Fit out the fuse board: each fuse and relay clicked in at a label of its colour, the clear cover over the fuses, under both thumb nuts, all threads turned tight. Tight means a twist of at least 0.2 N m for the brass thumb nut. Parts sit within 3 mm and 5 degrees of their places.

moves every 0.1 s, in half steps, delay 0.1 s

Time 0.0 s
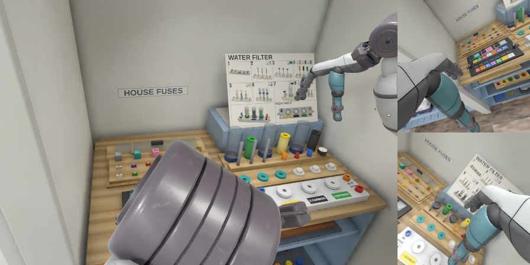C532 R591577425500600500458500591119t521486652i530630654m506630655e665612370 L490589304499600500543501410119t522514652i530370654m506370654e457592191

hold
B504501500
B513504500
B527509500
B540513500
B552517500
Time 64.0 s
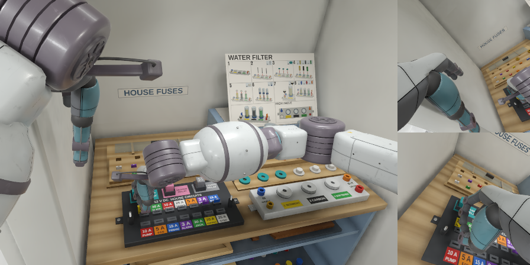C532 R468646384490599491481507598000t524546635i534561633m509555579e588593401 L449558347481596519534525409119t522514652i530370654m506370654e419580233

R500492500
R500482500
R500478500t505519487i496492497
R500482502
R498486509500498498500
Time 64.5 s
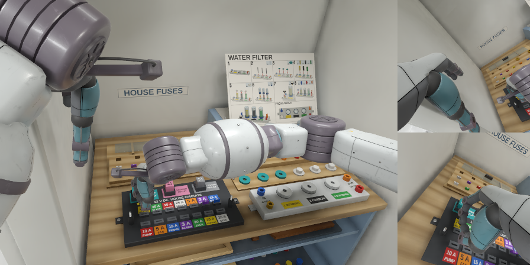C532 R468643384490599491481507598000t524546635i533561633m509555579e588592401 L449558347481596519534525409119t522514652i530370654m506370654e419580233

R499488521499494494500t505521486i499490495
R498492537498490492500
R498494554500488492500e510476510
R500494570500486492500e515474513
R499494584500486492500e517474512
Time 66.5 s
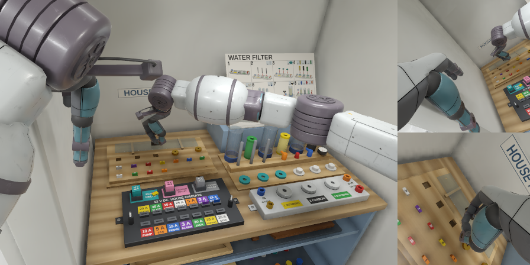C532 R470642458526596496442519580000t523551633i528566636m509554583e579577400 L449558347481596519534525409119t522514652i530370654m506370654e419580233

R500522502i500499499m500500502
R500534500
R500540500m500500501
R500536500e497512497
R500524500
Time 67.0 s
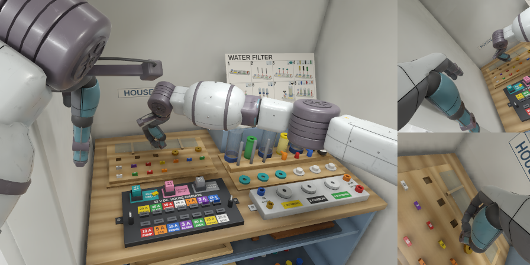C532 R470648459527596498440518578000t523550632i528566636m509555585e578581399 L449558346481596519534525409119t522514652i530370654m506370654e419580233

R500510500
hold
hold
hold
R500490500499500502500t501501500
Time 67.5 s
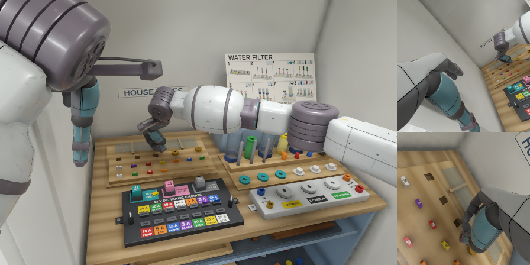C532 R470651459527596498440518578000t523550632i528566636m509555585e578581399 L449558346481596519534525409119t522514652i530370654m506370654e419580233

R501478498499500506500t501497500i500503499m500500502
R504462489502500508500t501489501i499511500m500500506
R504456474502500508500t500485501i498515500m500500507
R503454450502500510500m500500506
R506462429502500510500t500493500e551486523
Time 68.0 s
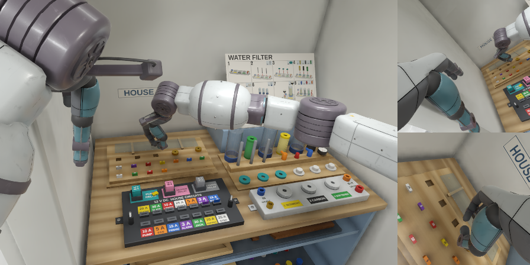C532 R470644456522598499440514578007t524539633i527578635m509554591e583580402 L449558347481596519534525409119t522514652i530370654m506370654e419580233

R509474406500500510500e552492523
R509482395500500510500e547500518
R509498387500500510500i500499500e542514513
R509506389500500510500t500501500e535516508
R508518393500500510500e528524504
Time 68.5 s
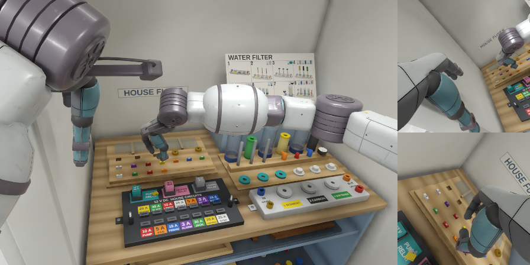C532 R471638431512599502438506579013t524535633i526582635m509554593e596579407 L449558347481596519534525409119t522514652i530370654m506370654e419580233

R508526402500500510500e521528501
R508536418500500510500e516532500
R506544437498500511500e516536498
R505544458500500508500
R502540475500500508500
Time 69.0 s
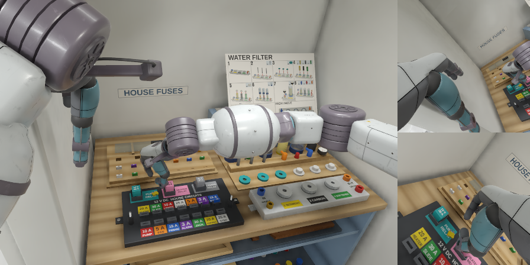C532 R472646410502600503438499579012t524536633i526581635m509554593e602586407 L449558346481596519534525409119t522514652i530370654m506370654e419580233

R501534487500500508500
R501524496499500506500
R502512500501500504500
hold
R500502500
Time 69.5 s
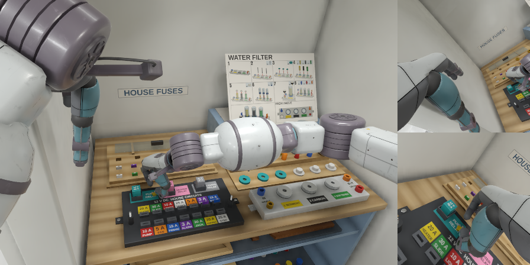C532 R473653408497600504439495579012t524536633i526581635m509554593e605592407 L449558347481596519534525409119t522514652i530370654m506370654e419580233

hold
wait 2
R500502500
R500506500
R500512500
R500512500
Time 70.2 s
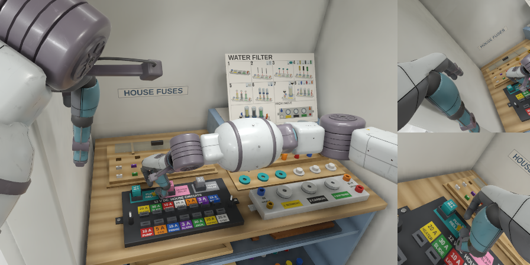C532 R473653408497600504439495579012t524536633i526581635m509554593e605593406 L449558347481596519534525409119t522514652i530370654m506370654e419580233

R500512500
R500510500
R500510500
R500508500
R500508500e500496500
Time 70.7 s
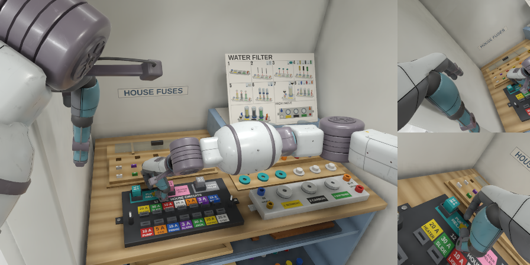C532 R473656408497600504439495579012t524536633i526581635m509554593e605595406 L449558347481596519534525409119t522514652i530370654m506370654e419580233

hold
hold
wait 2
R500502502
R500504502
hold
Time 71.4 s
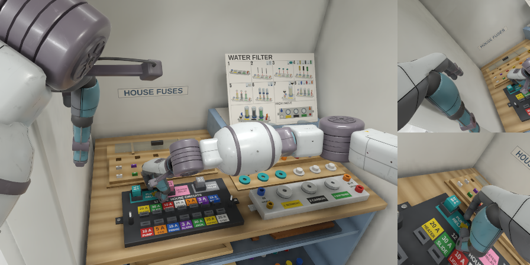C532 R473657408497600504439495579011t524536633i526581635m509554593e605594406 L449558347481596519534525409119t522514652i530370654m506370654e419580233

hold
Rt500502501i500496500
Rt500504501i500495500
Ri500495500
Rt500503500i501495500
Rt500502500i501495500
Rt500502500i501495500
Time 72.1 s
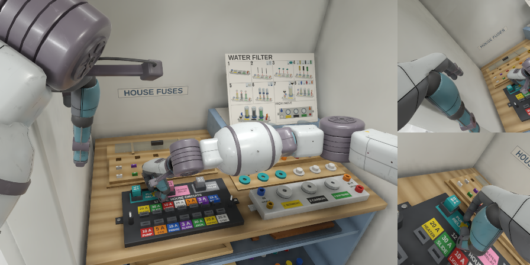C532 R473657408497600504439495579005t524539633i526575636m509554593e605594406 L449558346481596519534525409119t522514652i530370654m506370654e419580233

Rt500498500i500499500
Rt500501499i500498499m500500498
Rt500502498i500498498m500499496
Rt501504499i501496499
Rm500500496
